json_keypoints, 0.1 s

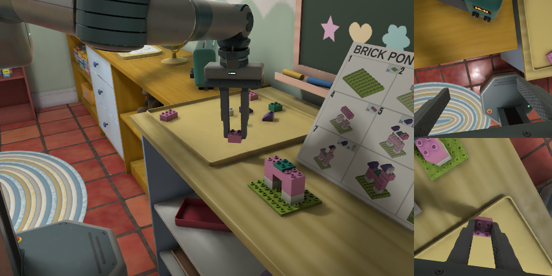R 535 -456 68, 0 0 -100, -78 62 0, 30. L 489 184 317, 0 0 -100, 0 -100 0, 128. Base. Camera 133 -1222 442, 36 84 -41, 91 -41 -5
{"right": {"points": [534.4, -456.4, 188.3, 554.5, -471.8, 68.4, 515.1, -440.5, 68.3]}, "left": {"points": [489.2, 183.8, 437.0, 488.9, 109.8, 317.0, 488.9, 257.8, 317.0]}, "base": [0.0, 0.0, 0.000]}

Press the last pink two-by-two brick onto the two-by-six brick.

{"right": {"points": [535.5, -518.3, 214.1, 544.6, -522.7, 94.1, 527.0, -513.1, 94.1]}, "left": {"points": [489.0, 183.5, 437.2, 488.7, 109.5, 317.2, 488.7, 257.5, 317.2]}}
